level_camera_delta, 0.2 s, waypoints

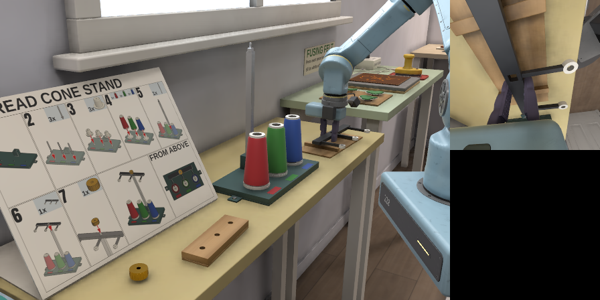R 293 389 1246, 0 100 0, 80 0 -60, 21. Camera 420, 0 32 95, 100 1 0

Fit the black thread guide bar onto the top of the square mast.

R491466491500500500479
